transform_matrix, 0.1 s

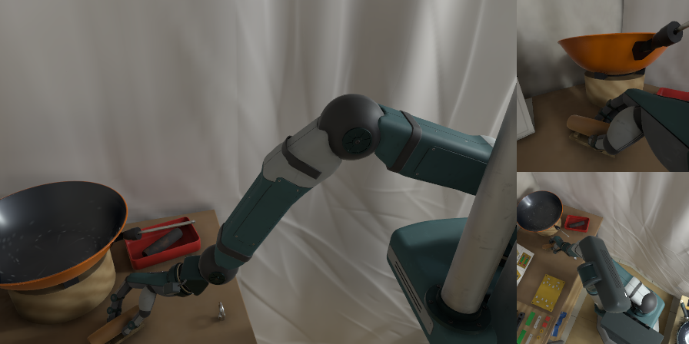R 108 726 806, -42 56 -71, 73 68 10, 23, tips 15 25 124, 24 64 126, 7 63 126. Base. Camera -425 505 1468, 85 -8 -52, -9 -100 1
matrix: -0.541 0.727 -0.424 0.108 0.478 0.680 0.556 0.726 0.693 0.098 -0.715 0.806; gripper: 0.023; thumb: 0.015 0.025 0.124; index: 0.024 0.064 0.126; middle: 0.007 0.063 0.126
base: 0.000 0.000 0.000

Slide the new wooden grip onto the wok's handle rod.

matrix: -0.541 0.726 -0.425 0.108 0.477 0.681 0.556 0.726 0.693 0.098 -0.714 0.806; gripper: 0.008; thumb: 0.016 0.042 0.120; index: 0.022 0.054 0.123; middle: 0.006 0.055 0.123
